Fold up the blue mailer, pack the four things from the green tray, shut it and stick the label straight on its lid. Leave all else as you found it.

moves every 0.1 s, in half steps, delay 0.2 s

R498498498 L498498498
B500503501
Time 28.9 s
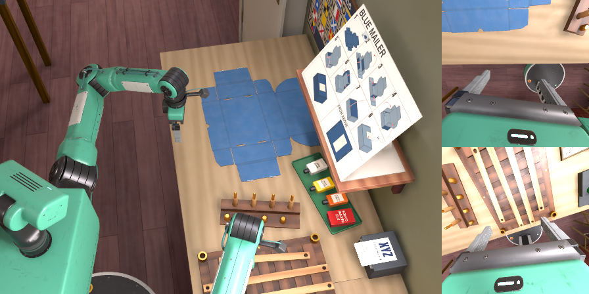C555 R508825384500600500499500400110e475783297 L457827503500600500497500400110e383811542

B502510504
B503520508
B505530512
B506539515
L497500504 B507547518
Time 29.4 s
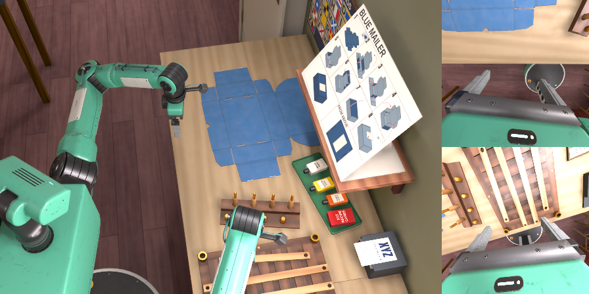C555 R509825391500600500500500400110e477783303 L456826510500600500499500400110e382811546

B508553521
B509558523
B509562525
B509565526
R496498499 B509565526
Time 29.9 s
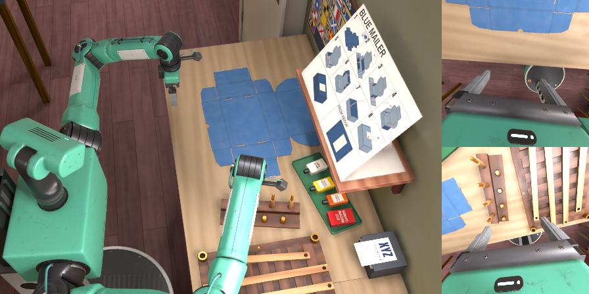C555 R512825432500600500508500400110e486783338 L450827546500600500507500400110e374811574

B509565526
B509562525
B508558523
B508552521
B507546519
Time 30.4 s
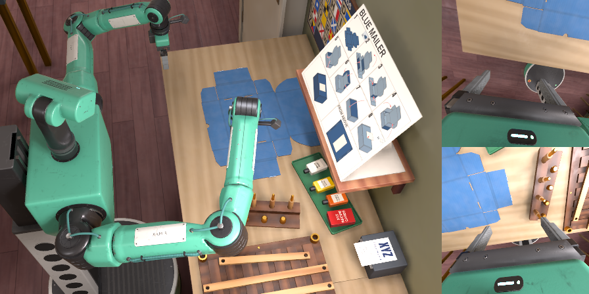C555 R511825482500600500518500402110e495783385 L438827589500600499517499401110e359811609

B506538515
B504529511
B503519508
B502509504
hold
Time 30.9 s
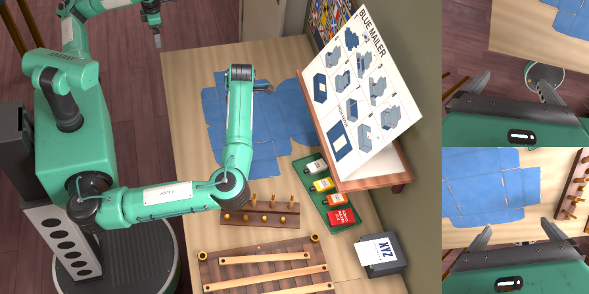C555 R508825512500600500524500403110e498783417 L429827615500600499522499403110e348811632

hold
hold
hold
hold
hold
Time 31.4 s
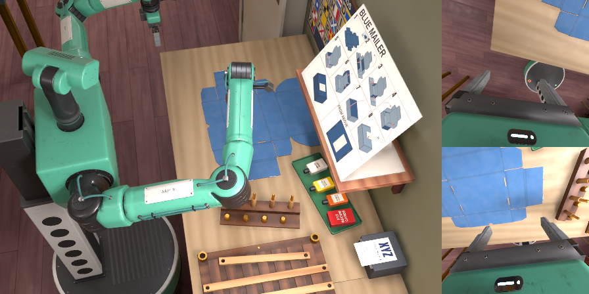C555 R508825512500600500524500403110e498783420 L429826615500600500523500403110e347811634

hold
hold
L498498498
hold
L500500500
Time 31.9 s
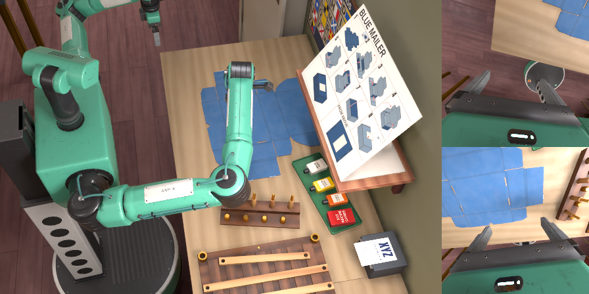C555 R508825513500600500524500403110e498783420 L429827616500600500523500403110e347811634

L502502498498498498500
L504504499
L504506501498498498500
L506506501498498498500e504508501
L508508501498498498500e504508501
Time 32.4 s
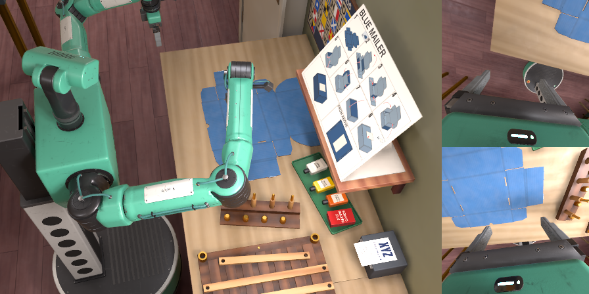C555 R508825513500600500524500403110e498783420 L430828616501600499524498403110e347811634

L510508501499496496500e508508499
L512510502499496496500e504510501
L512514500497496495500e504512501
R498498498 L516514500497496495500e506510501
L518514503497496495500e506510501
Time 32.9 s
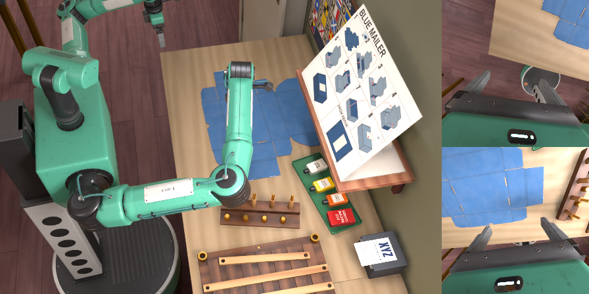C555 R508825513500600500524500403110e498783420 L433831617504600496527496404110e347814634

L520516501497498495500e510512501
L520518499497498493500e512514500
L524516500497496493500e510512501
L525518498497496495500e514512502
L529520496497498493500e514510502
